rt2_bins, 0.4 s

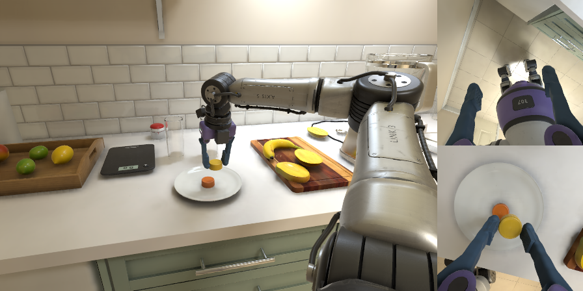R 436 -584 89, 15 -14 -98, -62 -79 1, 37. L 445 -3 258, 0 0 -100, 0 -100 0, 100. Camera 91 -77 393, 51 -77 -39, -83 -55 0

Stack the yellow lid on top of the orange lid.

0 141 135 127 128 128 128 254 128 128 128 128 128 128 0
